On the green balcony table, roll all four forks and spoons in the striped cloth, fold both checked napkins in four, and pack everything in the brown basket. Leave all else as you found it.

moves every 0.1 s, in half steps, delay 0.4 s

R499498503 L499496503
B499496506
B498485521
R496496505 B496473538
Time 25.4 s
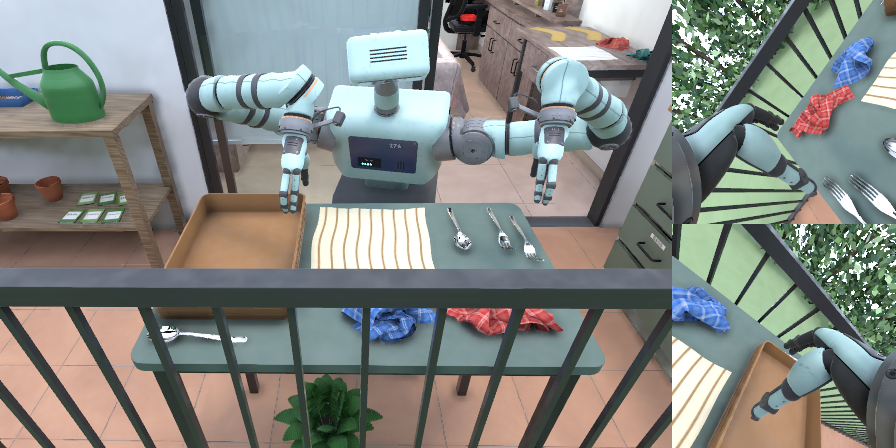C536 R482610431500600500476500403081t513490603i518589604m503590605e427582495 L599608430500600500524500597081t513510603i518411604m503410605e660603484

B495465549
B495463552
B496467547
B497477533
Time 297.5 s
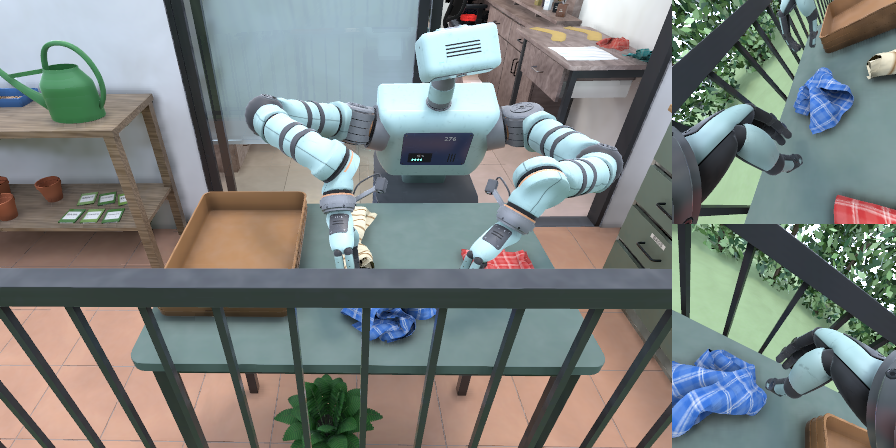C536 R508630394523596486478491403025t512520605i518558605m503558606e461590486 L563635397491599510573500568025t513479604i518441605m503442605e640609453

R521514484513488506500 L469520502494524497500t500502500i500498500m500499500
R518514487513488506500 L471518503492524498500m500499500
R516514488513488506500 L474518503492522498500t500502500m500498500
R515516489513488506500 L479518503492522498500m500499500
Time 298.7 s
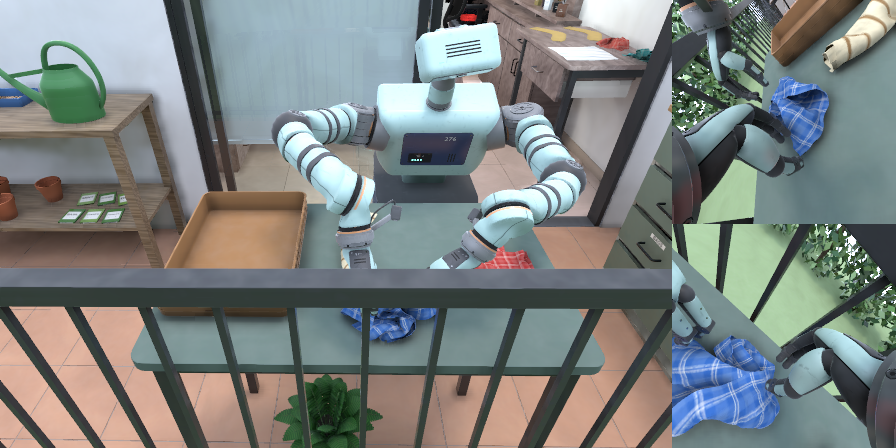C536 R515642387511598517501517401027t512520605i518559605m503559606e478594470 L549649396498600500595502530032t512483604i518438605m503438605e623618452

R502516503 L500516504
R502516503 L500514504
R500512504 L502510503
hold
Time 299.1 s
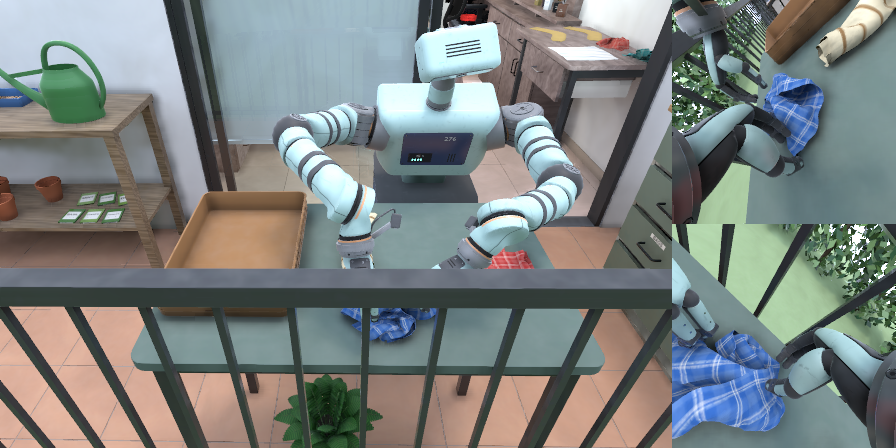C536 R515646387511598517502517402027t512520605i518559605m503559606e478596470 L548653396499600500595501530032t512483604i518438605m503438605e623621452

hold
hold
R503500501502502499500 L502498503499500503500
R500504500503504501500 L502498503499500505500t500499500i500502500m500502500
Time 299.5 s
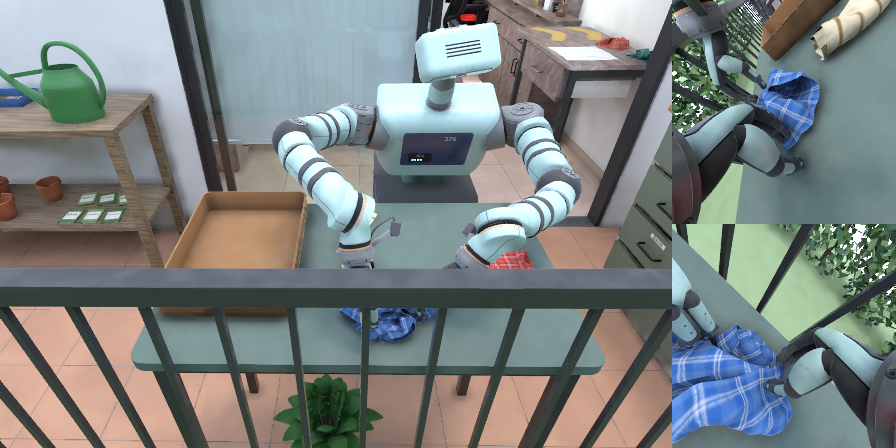C536 R515650387511598517502517402027t512520605i518559605m503559606e477597470 L548656396498600500595502530032t512483604i518438605m503438605e623622452

R500506500503504501500 Lt501494500i500503500
R501504502503504501500 Lt501486498i500508499m500504499
R501504502503506501500 L498500501t502477494i500514497m500507498
L496498500t502476491i500515495m500509497
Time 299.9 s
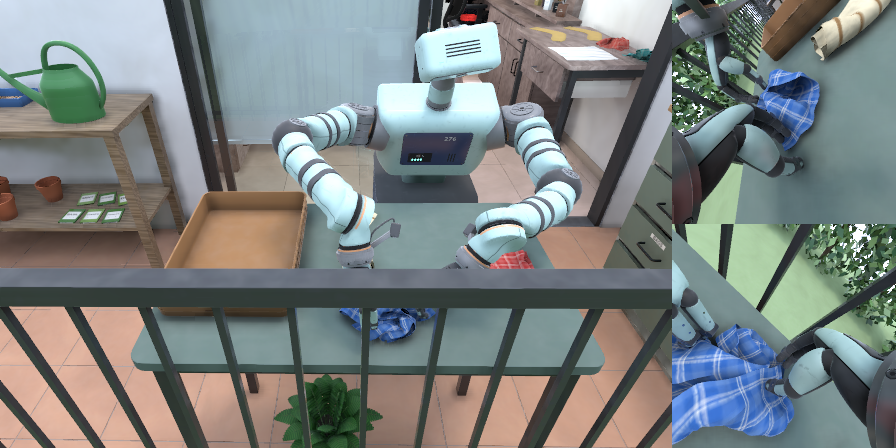C536 R515650387511598518500518402027t512520605i518559605m503559606e478598469 L548656396497600499595503530032t512483604i518439605m503438605e624623452

R499498503502502499500 L497496502t502481492i499513496m501509498
L497494502t502486494i499511496m501509498
R502496503 L497496502499500498500
L497496502t502489496i500511496m500505499
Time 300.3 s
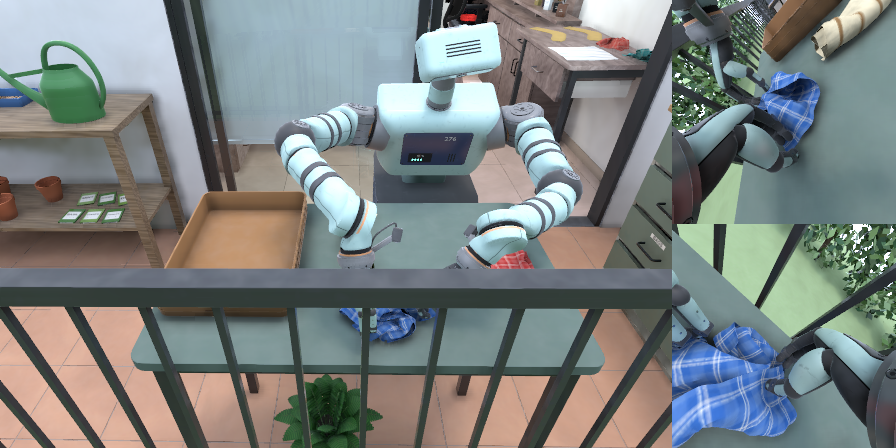C536 R515652386511597520497520402027t512520605i518559605m503559606e479598469 L547657396496600499595504530002t514463600i518452602m503445603e623623452

L494496501t502491497m500504500
L494496501t502495498i500509497m500502500
L497496502t500513506i500496502m499495503
L497496502500500500500t500506504i499499501m500497502
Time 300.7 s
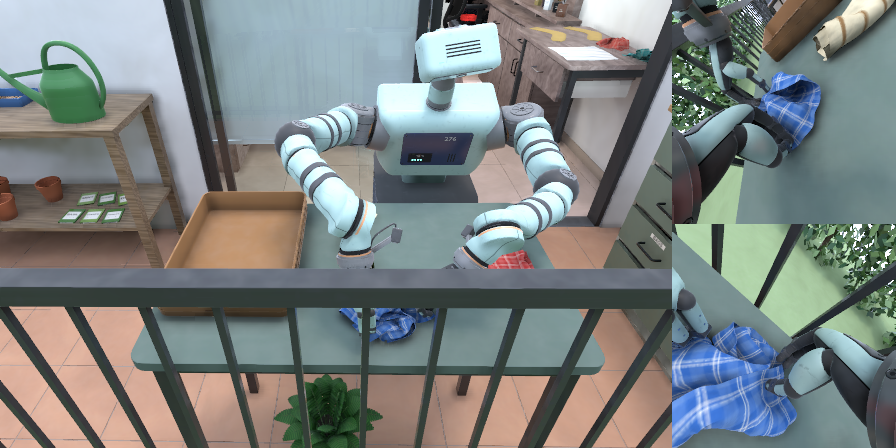C536 R515652386512597520497521402027t512520605i518559605m503559606e479598468 L546656395497600499595503530000t513457598i517453603m504453602e621623452

L497496502t500510504i500498501
Lt500500501i500501500
L499496503501500497500t502487495i500509497m500505498
Lt503476488i499516493m500508497
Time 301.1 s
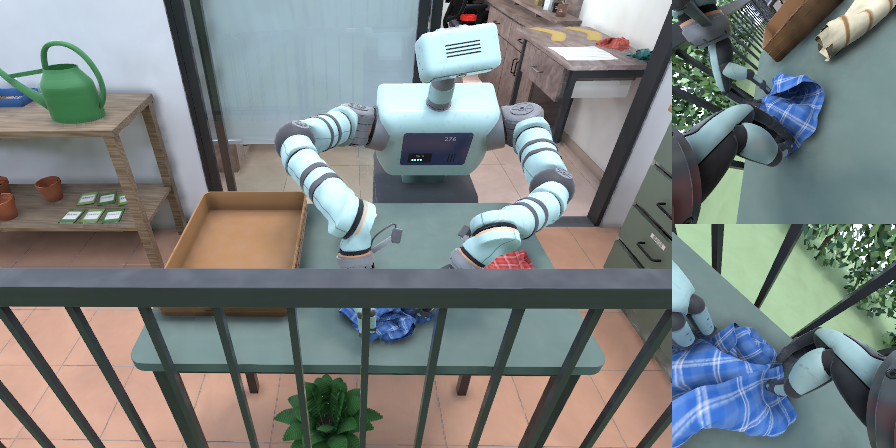C536 R515652386512597520497521402027t512520605i518559605m503559606e479598468 L545656395497600499595503530000t513464602i518451604m504451604e619622453

Lt503475486i499516492m500509496
Li498516492
Lt501509504i500498501m500498502
Lt501506504i501501501m500501502
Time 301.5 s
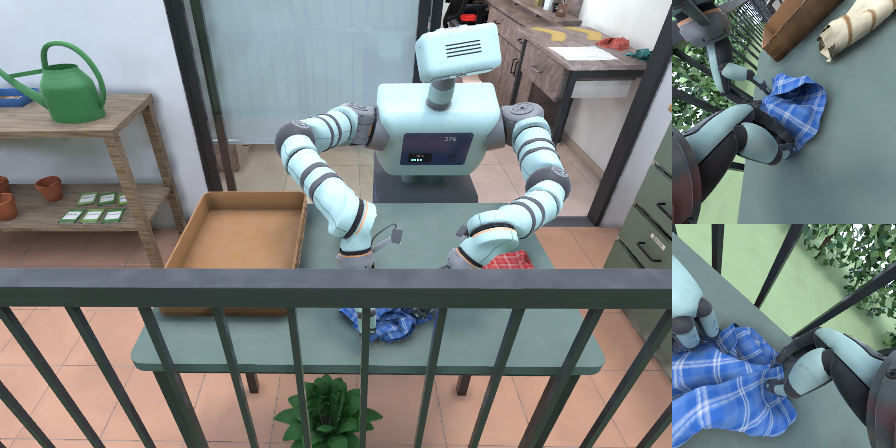C536 R515652386512597520497521402027t512520605i518559605m503559606e479598468 L544656395498600500595501530000t513460601i518454604m504454603e617621453

Lt501504504i499501501m500502502
Li500503501m500504501
Lt500497500i500505500m500505500
Li500506499m500506499
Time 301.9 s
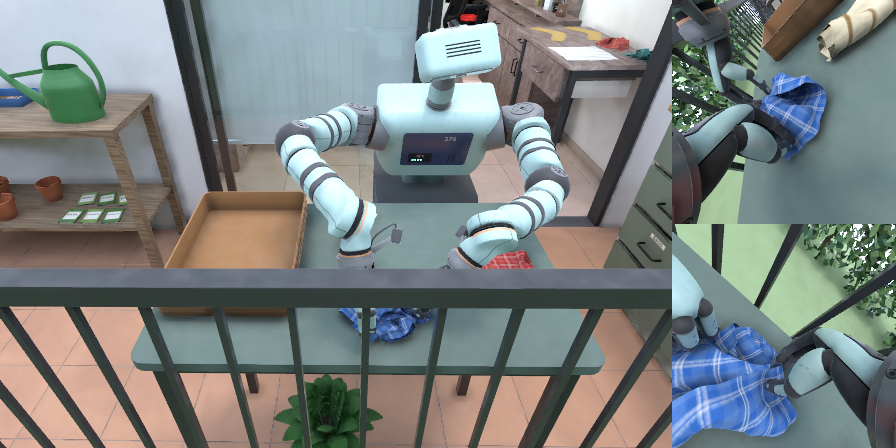C536 R515652386512597520497521402027t512520605i518559605m503559606e479598468 L544656395499600500595501530000t512461603i518453605m504454605e617621453

Li500507498m500505499
Lt501492497i499507497m500503498
Lt503479491i498514494m501506496
R502494503 L502498503t503474488i497517492m501508495
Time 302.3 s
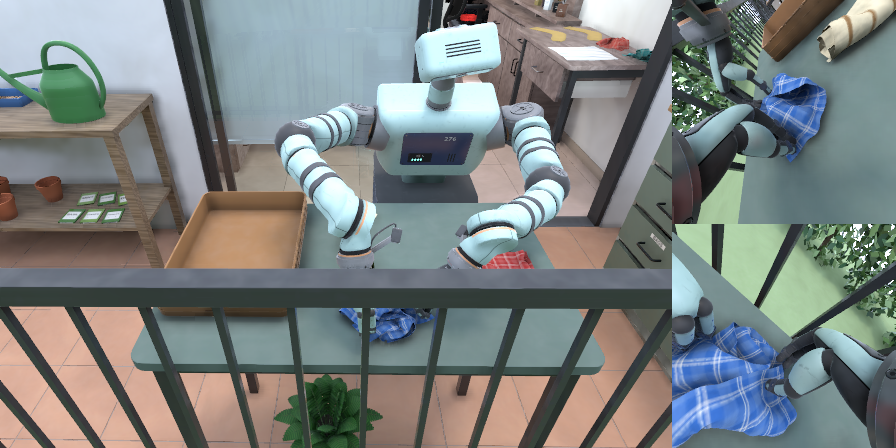C536 R515652386512597520497521402027t512520605i518559605m503559606e479598468 L544656395499600500595501530000t512463605i518455606m503459606e617621453

R502484503498500501500 L502490503t503483492i499512495m501504497
R500476504497502502500 L503482505500502500500t502496498i500505498m500500499
R499472503 L503482505498504501500t501511500i499493500m500492500
R499470503496500500500 L502486503498504501500t500506501i497498501m500498501
R499472503 L502490503t500509501i499495500m500493501
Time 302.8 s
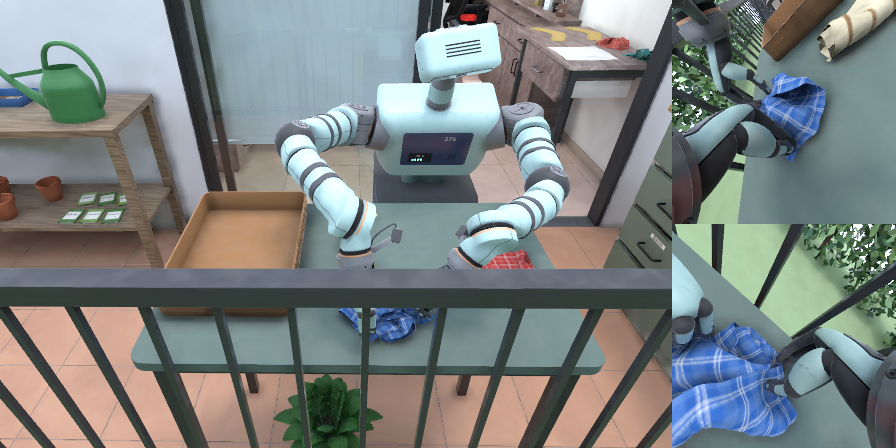C536 R515652386512597520497521402027t512520605i518559605m503559606e479598468 L544656395499600500595501530000t511460604i517457606m504460605e617621453

R498474504497500499500 L501492506t500505501i499498500m499497501
R497476506495500496500 L502494508t500509500i500492499m499492499
R495478507493502492500 L502496508t500502500i500498500m500499500
R492478507494502490500 L501496509t500506500i500494500m500494500
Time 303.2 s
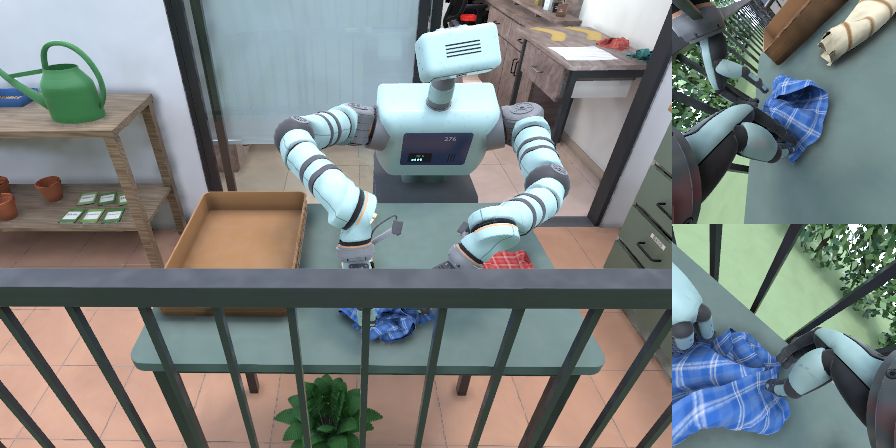C536 R514646386511598517496518402027t512520605i518559605m503559606e478595470 L544653395498600499596502527000t512465604i518454606m504455605e616620453

R492478509493500488500e482498513 L502496508t500502500i500498500m500498500
R491480512493500488500 Lt500507500i500493500m500492500e497496499
R489480513493502488500 L503496505
R487480514493502488500 L501496506
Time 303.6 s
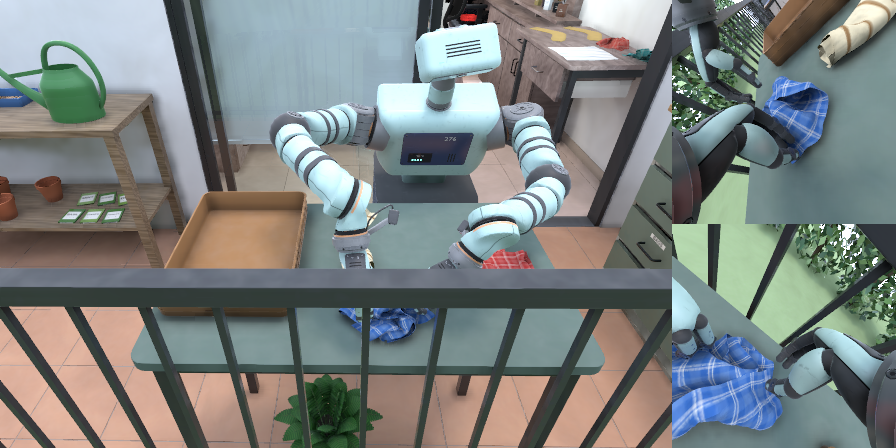C536 R513642387516598514496514401027t512520605i518559605m503559606e474594472 L544653395498600499596502527009t512472605i518450606m503450605e617620453

R486480515493500488500 L501500506
R485482518493500488500 L502504503
R485482518493502488500 L504506502
R483482519493502488500 L503506505
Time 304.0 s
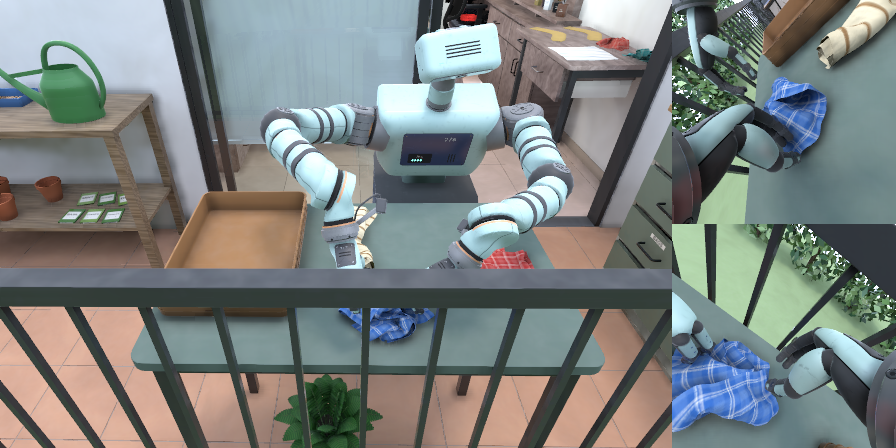C536 R511638388525597508496509401027t512520605i518559605m503559606e468593477 L544653396498600499596502527022t512478605i518444606m503443605e618619453

R484482521495500487500 L503508505
R482484522496500489500 L502510503
R482486522494500490500 L502510503
R490492515496500493500
